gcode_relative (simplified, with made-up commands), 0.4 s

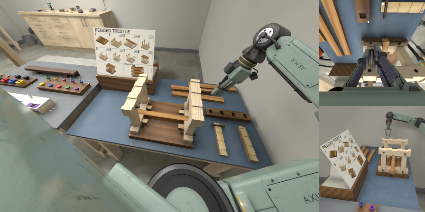R 715 7 230, -11 28 -95, -93 -37 0, 11. Base. Head 31 49. Camera 223 41 576, 56 34 -75, 52 -85 0

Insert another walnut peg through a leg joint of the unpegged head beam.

G91 G1 X3.2 Y6.6 Z6.7 A0.0 B0.0 C0.0 S0.4
